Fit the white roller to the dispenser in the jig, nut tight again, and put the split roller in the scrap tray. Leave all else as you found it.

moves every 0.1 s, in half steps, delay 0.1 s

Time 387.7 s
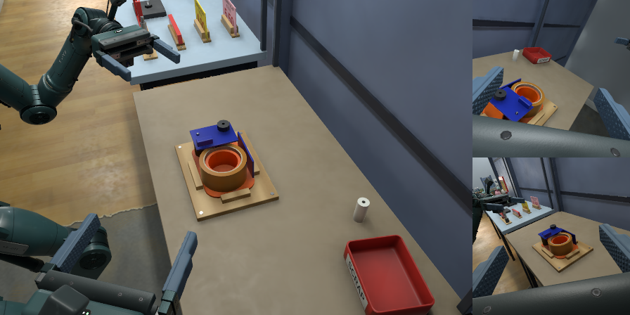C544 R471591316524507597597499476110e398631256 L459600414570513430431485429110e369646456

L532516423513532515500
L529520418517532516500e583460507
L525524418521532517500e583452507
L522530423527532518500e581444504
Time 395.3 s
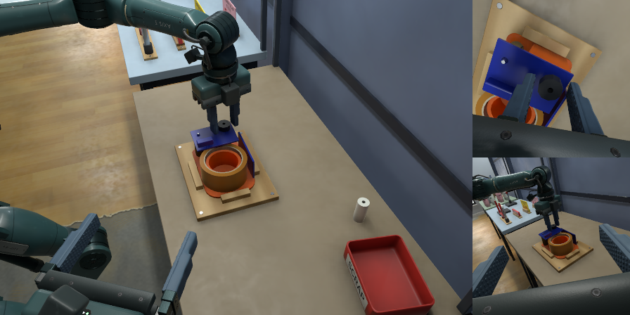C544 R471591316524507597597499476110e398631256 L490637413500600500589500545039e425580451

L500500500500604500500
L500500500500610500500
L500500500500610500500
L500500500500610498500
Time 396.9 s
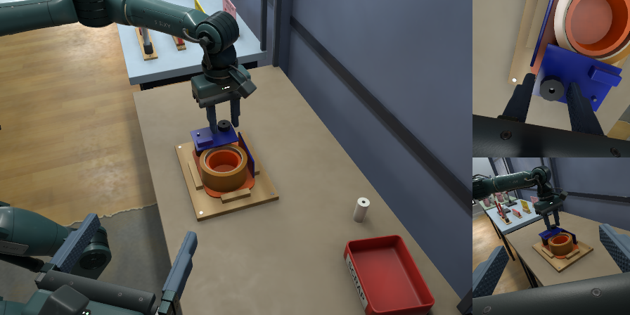C544 R471591316524507597597499476110e398631256 L490637413500600500405500470039e425579451

L500500500500610500500
L500500500500610500500
L500500500500610498500
L500500500500610498500
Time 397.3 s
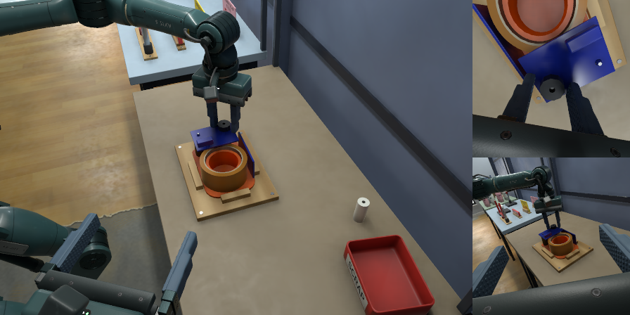C544 R471591316524507597597499476110e398631256 L490637413499600500414500550039e426579451

L500500500500612500500
L500500500500610500500
L500500500500608500500
L500500500500600498500
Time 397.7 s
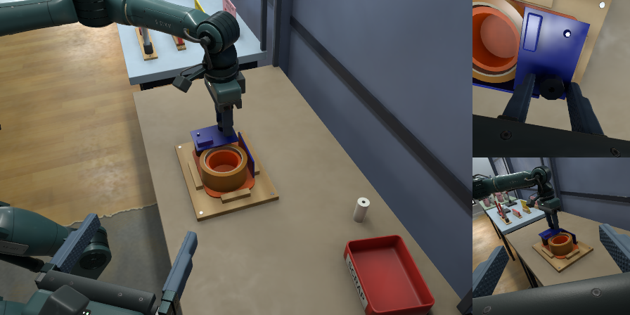C544 R471591316524507597597499476110e398631256 L490637413500600499480501598039e426579451

L500500500500582498500
L500500500500548500500
hold
L500500500500502500500
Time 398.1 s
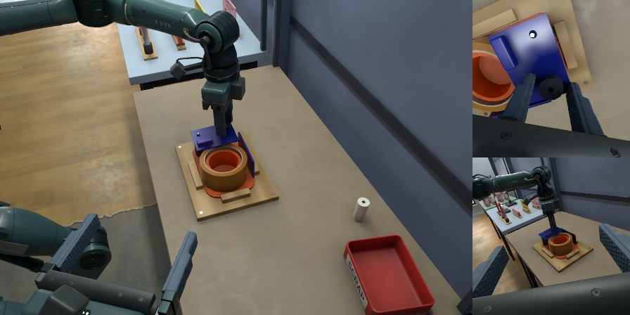C544 R471591316524507597597499476110e398631256 L490637413500600499529501596039e425579451

hold
L500500500500500500461
hold
hold
hold
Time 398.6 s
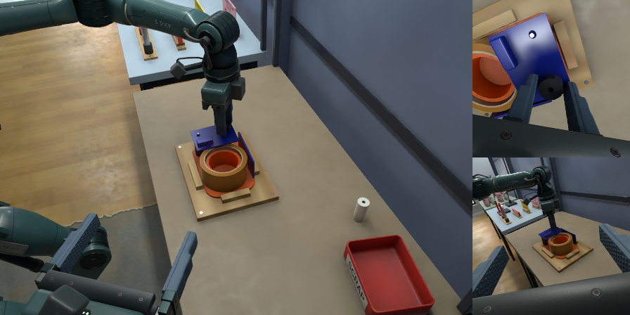C544 R471591316524507597597499476110e398631256 L490637413500600499529501596029e425579451

hold
hold
L500500500500494500500
L500500500500464500500
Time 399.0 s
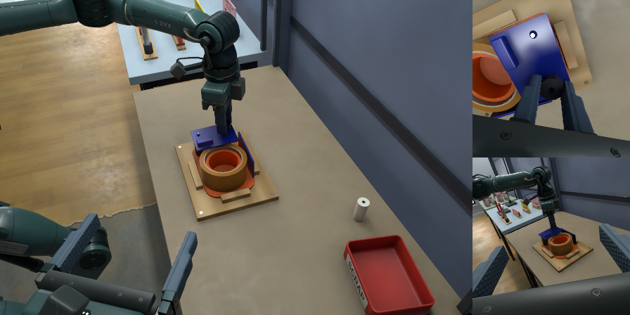C544 R471591316524507597597499476110e398631256 L490637413500600499529501596025e425579451

L500500500500432500500
L500500500500408500500
L500500500500396502500
L500500500500390502500
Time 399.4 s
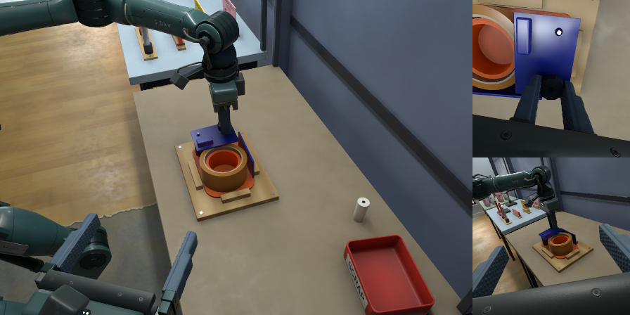C544 R471591316524507597597499476110e398631256 L490637413500600499474501597025e425579451

L500500500500390502500
L500500500500390502500
L500500500500390502500
L500500500500390500500
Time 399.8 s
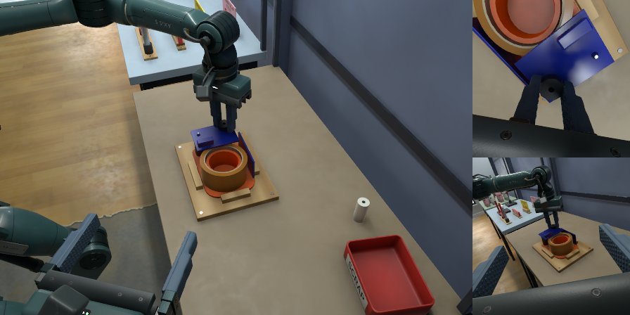C544 R471591316524507597597499476110e398631256 L490637413499600500407499536025e426579451

L500500498498390500500
L500500498498390500500
L502500499498388500500
L502500499498390500500
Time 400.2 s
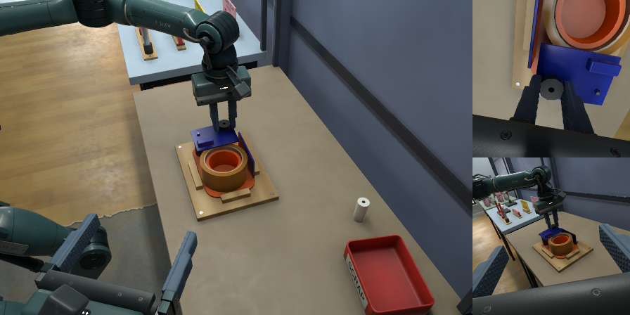C544 R471591316524507597597499476110e398631256 L490637413499600501411500455025e426579451

L502500499498390500500
L502500499498390500500
L502500499498388500500
L502500500499388498500
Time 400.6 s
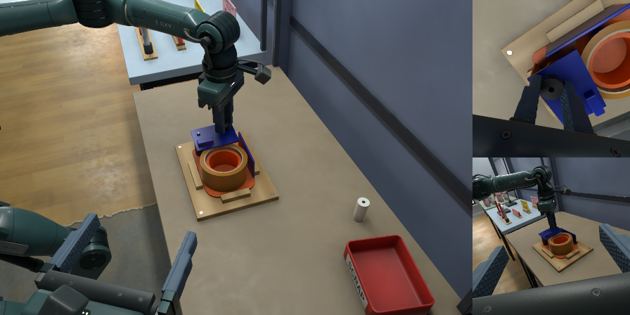C544 R471591316524507597597499476110e398631256 L490637413499600500463500407025e426579451

L502500500499390498500
L504500501499390498500
L504500501498388500500
L504500501498388500500
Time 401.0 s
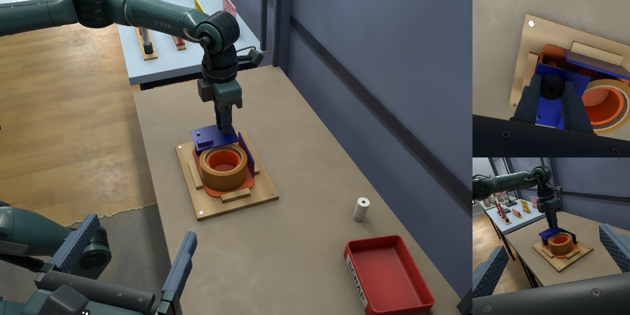C544 R471591316524507597597499476110e398631256 L490637413499600500545501410025e426580451

L502500500499390498500
L502500500499390498500
L504498501498388500500
L504498501500388500500
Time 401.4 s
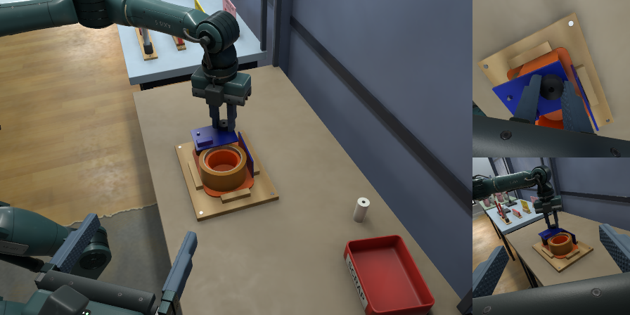C544 R471591316524507597597499476110e398631256 L490637413499600500596501474025e426580451

L502498500500392498500
L502500500500402498500
L502498500498418500514
L502498500498450500500
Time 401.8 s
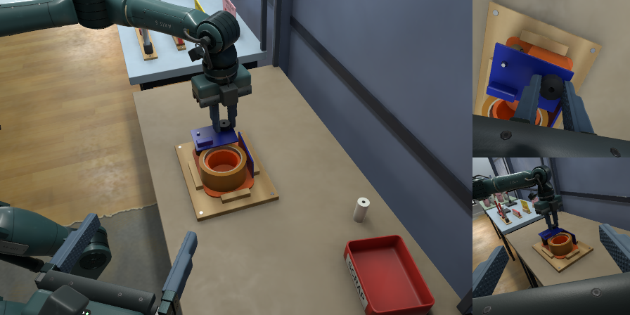C544 R471591316524507597597499476110e398631256 L490637413499600500584501554026e426580451

hold
L500500500500498498500
L500500500500506498500
L500500502500536500500
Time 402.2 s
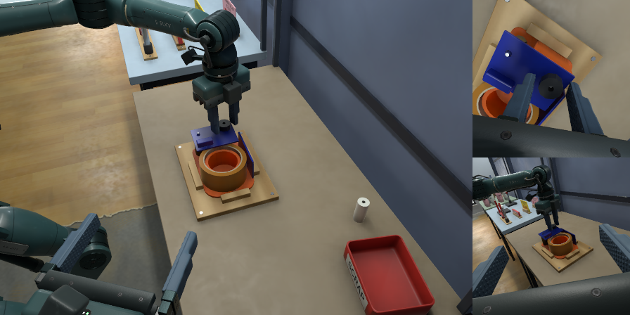C544 R471591316524507597597499476110e398631256 L490636413500600499581500559039e425580451

L500500502500568500500
L500502500500592500500
L500502500502604500500
L500500500502610499500
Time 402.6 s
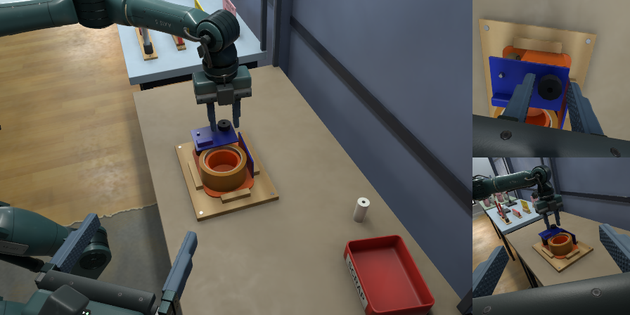C544 R471591316524507597597499476110e398631256 L490637413499600499600501509039e425580451

L500498498500610498500
L500500500500610500500
L500500500500610500500
L498500500500610500500
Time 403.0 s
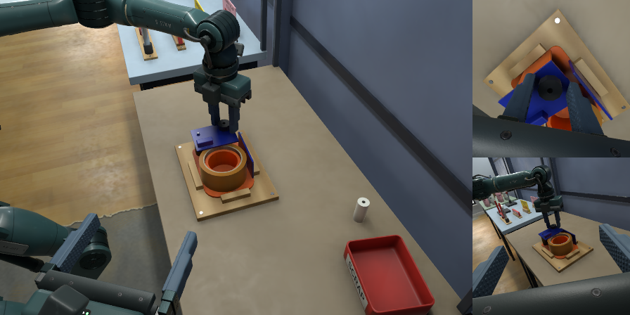C544 R471591316524507597597499476110e398631256 L491637413499600500574500433039e426580451

L498500500500610500500
L500500500500610498500
L502500500500610498500
L500500500500610500500
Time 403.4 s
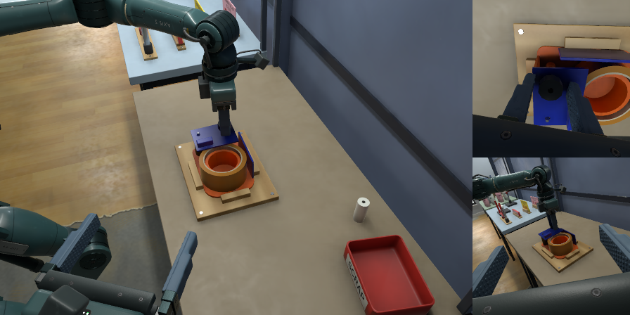C544 R471591316524507597597499476110e398631256 L490637413500600500489500401039e425579451

L500500500500610500500
L500500500500610500500
L500500500500612500500
L500500500500612500500
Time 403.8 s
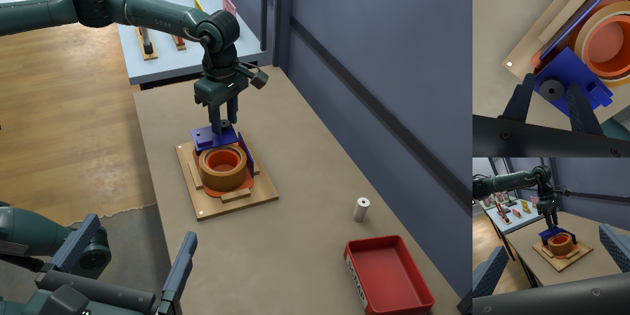C544 R471591316524507597597499476110e398631256 L490637413499600500425499434039e426579451

L500500500500610498500
L500500500500610498500
L500500500500610500500
L500500500500610500500
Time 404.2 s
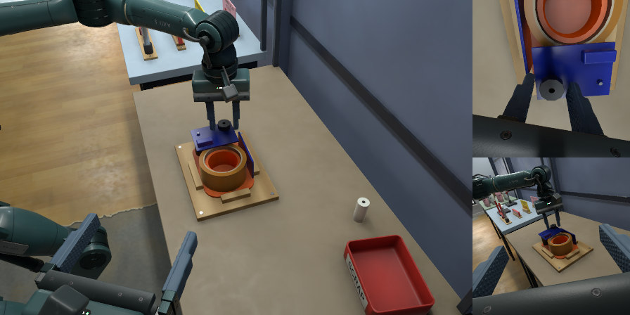C544 R471591316524507597597499476110e398631256 L490637413500600500401500511039e425579451

L500500500500610500500
L500500500500610500500
L500500500500610500500
L500500500500610498500
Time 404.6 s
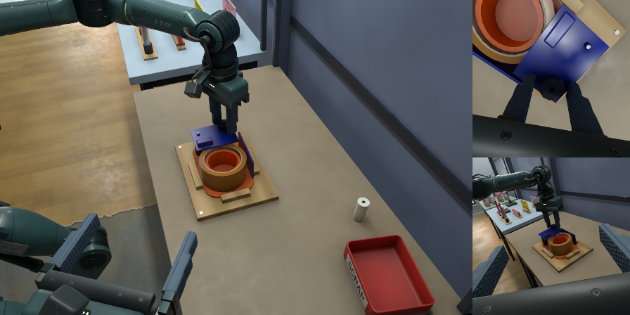C544 R471591316524507597597499476110e398631256 L490637413499600500442500581039e426579451

L500500500500608498500
L500500500500598500500
L500500500500584500500
L500500500500550500500
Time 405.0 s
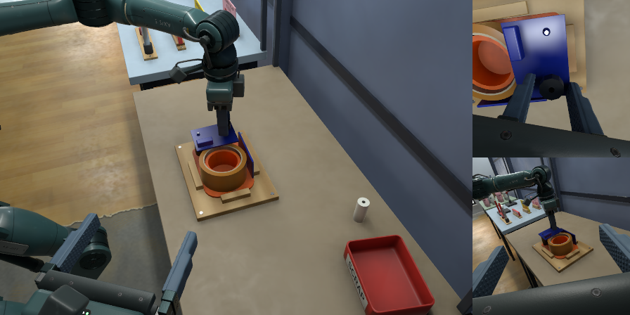C544 R471591316524507597597499476110e398631256 L490637413500600499515501599039e425579451

hold
hold
hold
L500500500500500500461
hold
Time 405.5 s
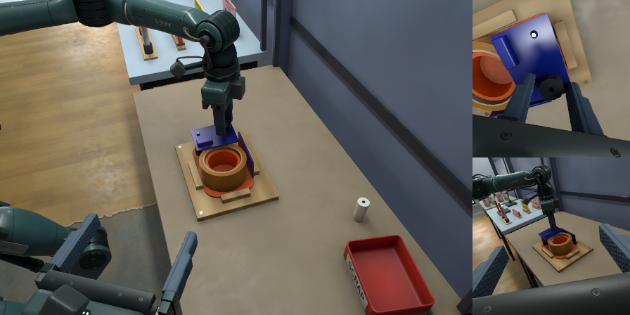C544 R471591316524507597597499476110e398631256 L490637413499600499529501596039e425579451

hold
hold
hold
hold
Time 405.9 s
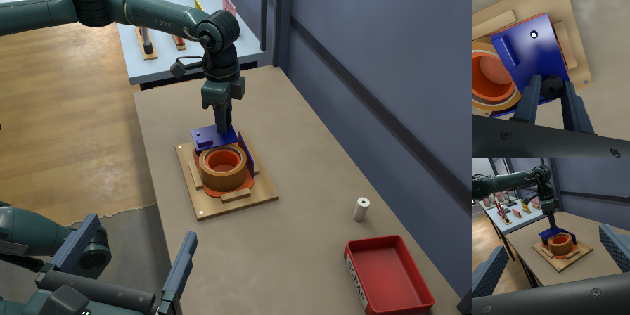C544 R471591316524507597597499476110e398631256 L490637413499600499529501596025e425579451

L500500500500480500500
L500500500500448500500
L500500500500420500500
L500500500500402500500
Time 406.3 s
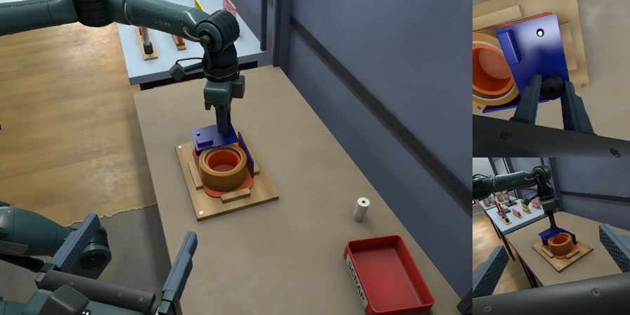C544 R471591316524507597597499476110e398631256 L490637413500600499503501600025e425579451

L500500500500392502500
L500500500500390502500
L500500498500390502500
L500500498500390500500
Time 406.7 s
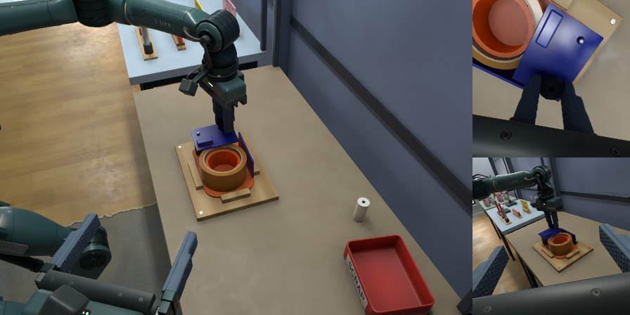C544 R471591316524507597597499476110e398631256 L490637413500600500437500578025e425579451

L500500500500388500500
L500500500498390501500
L500500500498390501500
L500500498498390500500
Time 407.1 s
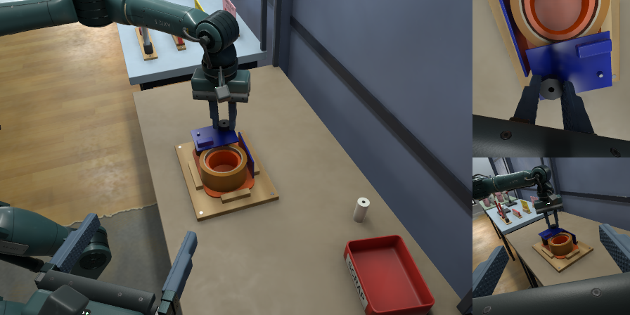C544 R471591316524507597597499476110e398631256 L490636413499600500400499506025e426579451

L500500498500390500500
L502500499498388500500
L502500500498388500500
L502500500498390500500
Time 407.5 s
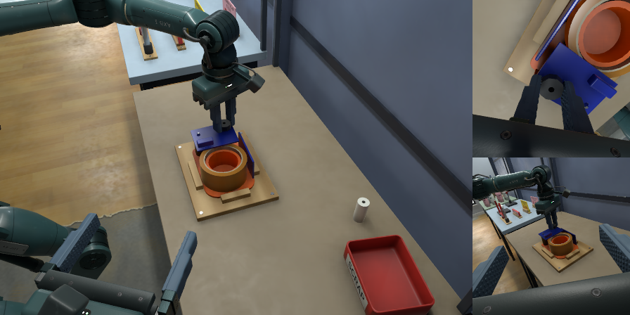C544 R471591316524507597597499476110e398631256 L490636413499600500429500430025e426579451

L502500500498390500500
L502500500498388500500
L502500500498390500500
L502500500498390500500
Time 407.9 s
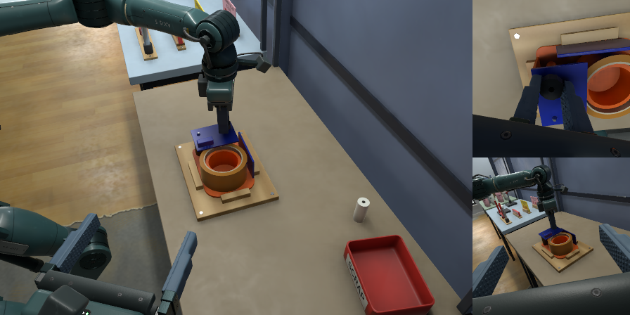C544 R471591316524507597597499476110e398631256 L490636413499600500505500400025e426579451

L502500500500388500500
L502500500500390500500
L502500500498390500500
L502500500498390500500
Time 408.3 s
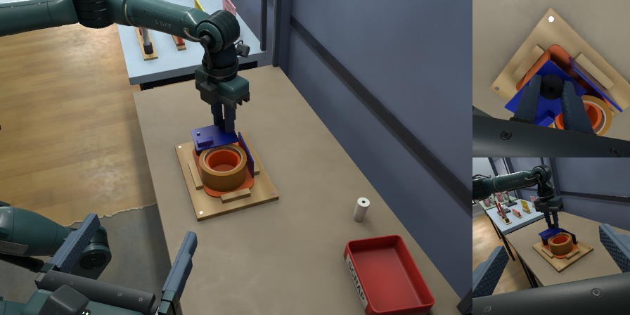C544 R471591316524507597597499476110e398631256 L490636413499600500577501437025e426580451

L502500500498388500500
L502500500500388500500
L502500500500396500500
L502500500500408500500
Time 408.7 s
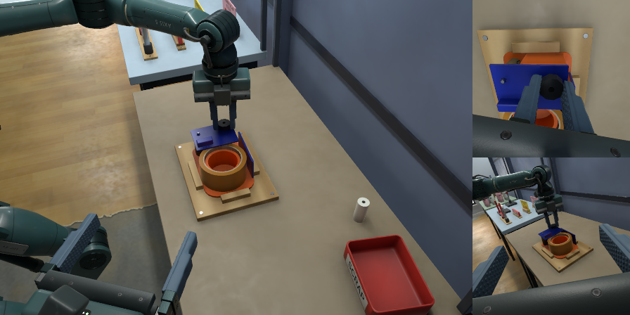C544 R471591316524507597597499476110e398631256 L490636413499600500599501516025e426580451

L502500500499434498514
L502500500499468498500
L500500500500492500500
hold
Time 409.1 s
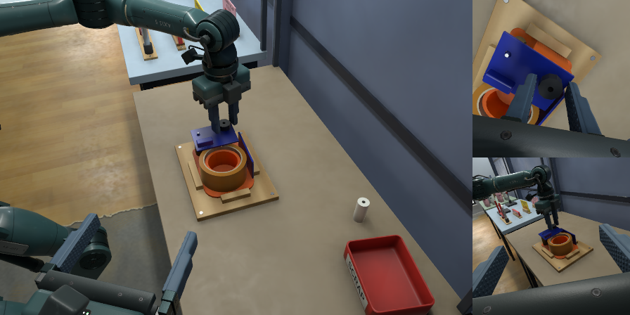C544 R471591316524507597597499476110e398631256 L491636413500600499580500560039e425580451

L500500500500520500500
L500500500500552500500
L500500500500582500500
L500500500500600500500
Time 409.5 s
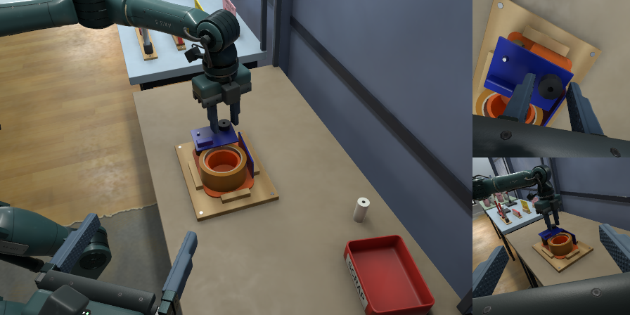C544 R471591316524507597597499476110e398631256 L491636413499600500589501545039e426580451

L500500500500606498500
L500500500500610498500
L500500500500610500500
L500500500500610500500
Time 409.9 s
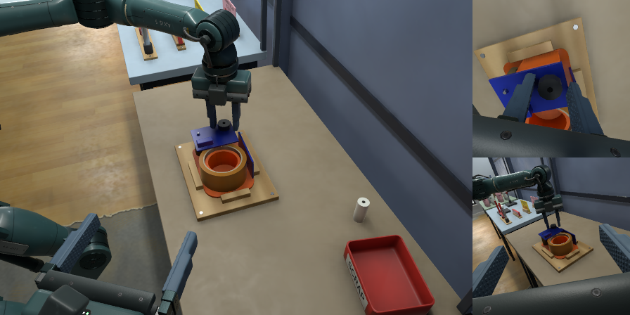C544 R471591316524507597597499476110e398631256 L491636413500600500595500469039e426580451

L498500500500612500500
L498500500500610498500
L500500500500610498500
L501500502500610500500
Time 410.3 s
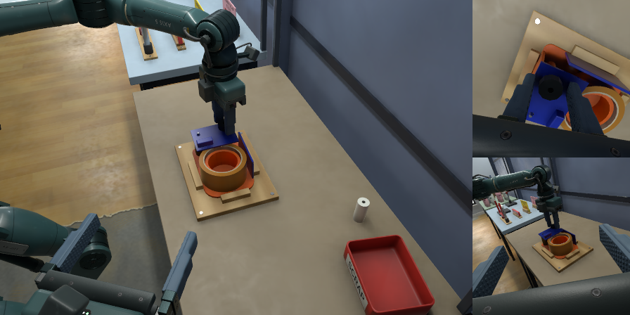C544 R471591316524507597597499476110e398631256 L490636413500600500540500408039e426580451

L500500500500610500500
L500500500500610498500
L500500500500610498500
L500500500500610500500
